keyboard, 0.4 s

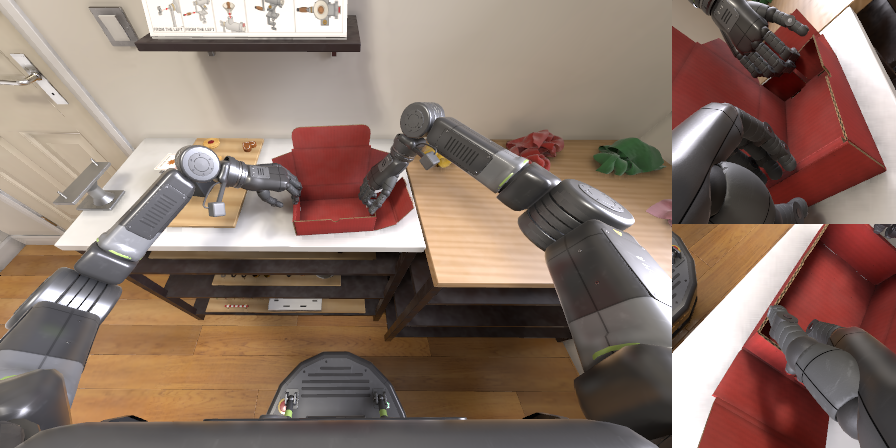R 144 477 430, 32 95 -5, -95 31 -10, 0, tips 64 95 79, 23 80 105, 5 85 112, -13 78 106, -31 68 91. L -130 459 415, 19 96 21, -95 23 -21, 24, tips 15 -27 124, 21 -66 125, 4 -67 125, -13 -67 122, -28 -69 109. Base. Camera 536, 0 80 60, 100 0 0

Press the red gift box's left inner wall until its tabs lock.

R> r1 s1 middle 0 -1 -1 ring 0 0 -1 L> a3 f21 s1 x1
